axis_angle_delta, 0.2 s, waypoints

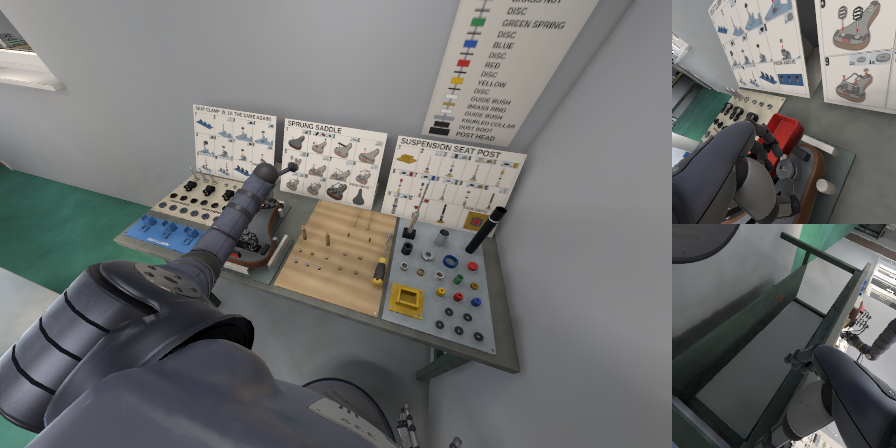R 229 -164 702, 95 -2 -30, -5 98 -22, 96, tips 15 -12 123, 21 106 124, 4 106 125, -13 107 122, -28 104 102. L 517 592 856, 0 0 -100, -32 -95 0, 17, tips 17 -25 107, 17 -69 108, 7 -44 68, -10 -42 61, -22 -40 54. Head 32 49. Camera 117 41 1448, 56 35 -75, 52 -85 0

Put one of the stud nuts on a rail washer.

right position: 0.0 0.0 0.0; thumb: 0.0 0.0 0.0; ring: 0.0 0.0 0.0
left position: 0.0 0.0 0.9; gripper: 1.7; thumb: 0.0 0.1 0.0; index: 0.0 0.0 0.0; middle: -0.1 0.0 0.4; ring: -0.1 0.0 0.3; little: 0.1 0.0 0.4
